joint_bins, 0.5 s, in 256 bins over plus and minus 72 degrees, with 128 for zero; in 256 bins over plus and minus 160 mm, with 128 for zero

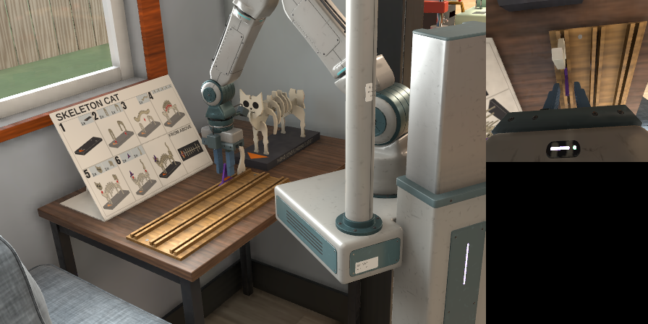R joints -28 37 4 114 -4 30 94, 452 237 811, -1 0 -100, -86 -50 1, 28. Torso joints 488. Base. Camera -898 685 1430, 86 -32 -39, -37 -93 -7

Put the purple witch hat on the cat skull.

128 128 128 128 128 128 128 0 128 128 128 128
